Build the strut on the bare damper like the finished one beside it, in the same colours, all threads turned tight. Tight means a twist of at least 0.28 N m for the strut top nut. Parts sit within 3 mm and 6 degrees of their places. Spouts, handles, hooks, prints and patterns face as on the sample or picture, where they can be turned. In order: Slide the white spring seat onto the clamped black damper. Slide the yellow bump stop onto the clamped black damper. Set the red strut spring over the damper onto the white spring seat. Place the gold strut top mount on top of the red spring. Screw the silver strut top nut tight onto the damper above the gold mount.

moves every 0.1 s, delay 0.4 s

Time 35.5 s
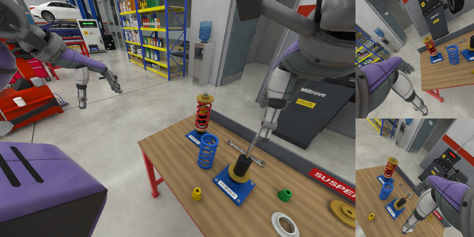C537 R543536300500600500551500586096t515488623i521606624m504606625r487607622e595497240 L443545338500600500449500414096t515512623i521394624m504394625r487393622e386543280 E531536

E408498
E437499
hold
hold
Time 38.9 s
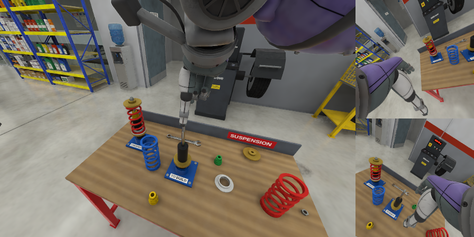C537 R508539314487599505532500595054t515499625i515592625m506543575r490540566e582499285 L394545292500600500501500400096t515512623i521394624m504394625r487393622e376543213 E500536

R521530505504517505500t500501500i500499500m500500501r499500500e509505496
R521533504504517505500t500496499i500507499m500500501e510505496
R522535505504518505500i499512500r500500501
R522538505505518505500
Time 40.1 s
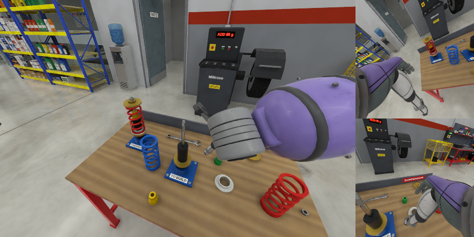C536 R535582321481590538589500545050t515502624i515591626m506544574r490540566e593521287 L394544292500600500501500400096t515512623i521394624m504394625r487393622e376543213 E500536

R517547504507517501500
R516548503507518501500
R515547503507517501500
R513546503507517500500e485532502
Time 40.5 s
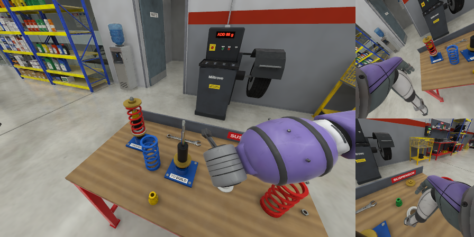C537 R544603324489586551598500521050t515502624i515591626m506544574r490540566e591536289 L394545292500600500501500400096t515512623i521394624m504394625r487393622e376543213 E500536

R512543503506516499500e479522506
R509536503505514499500e479518505
R506527502504511500500e486517502
R504518500503507500500
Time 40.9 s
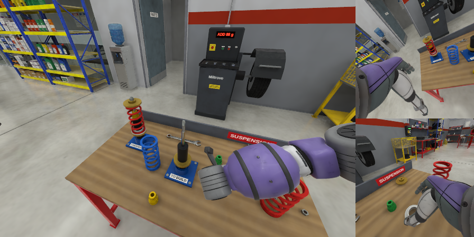C537 R551623326503580561600500495050t515502624i515591626m506544574r490540566e586551290 L394545292500600500501500400096t515512623i521394624m504394625r487393622e376543213 E500536

R502508500
R501502500
R500500500500500500500
hold
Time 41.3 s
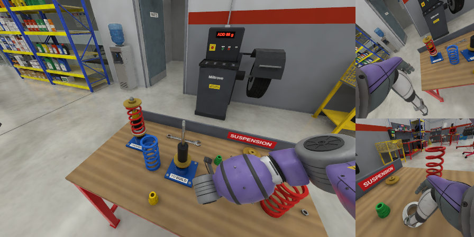C537 R554635327514575564598500479050t515502624i515591626m506544574r490540566e579558291 L394545292500600500501500400096t515512623i521394624m504394625r487393622e376543213 E500536

hold
R500507502t500501500
R501514504t500509500i501492500m500500499r500500499
R501518503t500502500i500499500m500500501r500500501
R501517502t500508500i500494500m500500499r500499500
R501515502t500497500i500503500m500500501r500500501
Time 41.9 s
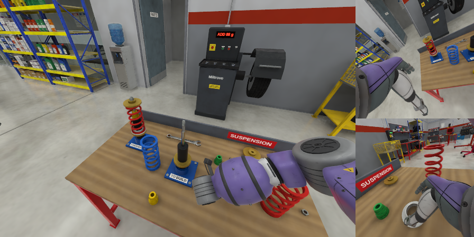C537 R554636327514575565598500478050t515502624i515591626m506544574r490540566e579559291 L394545292500600500501500400096t515512623i521394624m504394625r487393622e376543213 E500536

R500512501
R500507500
hold
Rt500499500
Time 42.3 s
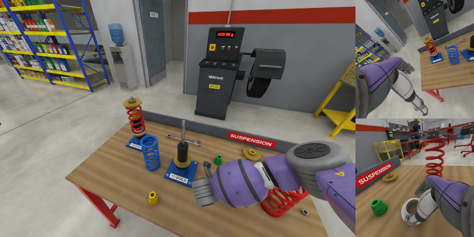C537 R555643328514575565598500478041t515508625i515586626m506544574r490540566e576563290 L394545292500600500501500400096t515512623i521394624m504394625r487393622e376543213 E500536

R500500500
hold
hold
Rt500504500i500497500
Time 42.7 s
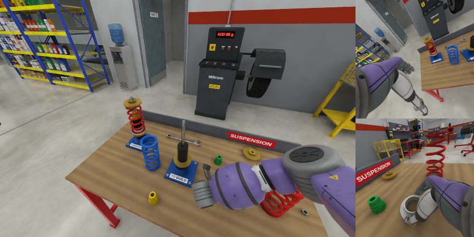C537 R555646328514575565598500478047t515504625i515589626m506544575r490540566e576565290 L394545292500600500501500400096t515512623i521394624m504394625r487393622e376543213 E500536

hold
Rt500504500
Rt500504500i500497500
hold
Rt500503500i500497500
Rt500503500i500497500
Rt500503500i500496500
Rt500503500
Rt500503500i500496500
Rt500499500i500500499
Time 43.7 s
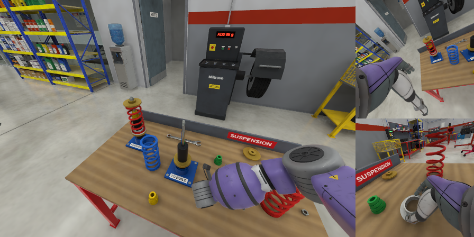C537 R555646328514575565598500478036t515512625i515583626m506544575r490540566e576565290 L394545292500600500501500400096t515512623i521394624m504394625r487393622e376543213 E500536

Rt500504499i500495499m500500499r500500499
Rt500510499i500490499m500500497r500500497
Rt501514498i501486498
R500496500m500500497r500500497
R500488500t501515498i502485498m500500497r500500497
R499477503500498500500i501485498m500500497
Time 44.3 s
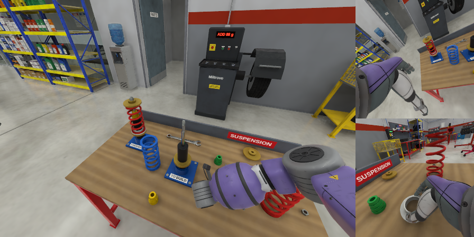C537 R555646328514575565598500478034t515513624i515580625m506544574r490540566e576565290 L394545292500600500501500400096t515512623i521394624m504394625r487393622e376543213 E500536

R498467507500495500500t501515498m500500497r500500497
R497460511500493500500m500500497r500500497
R494454514500492500500
R491451516500492500500t501516498m500500497r500501497
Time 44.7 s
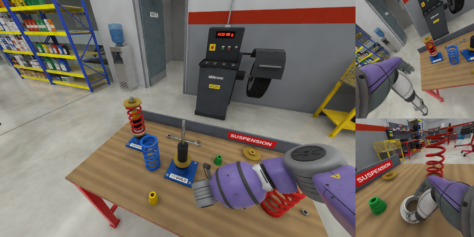C537 R555642328514575564598500479031t515514624i516578625m506544570r490540562e578561291 L394545292500600500501500400096t515512623i521394624m504394625r487393622e376543213 E500536

R488451517500492500500
R486452517500492500500m500500497
R484454517500492499500m500501498r500501499e500469503
R482454517500492500500e497468503
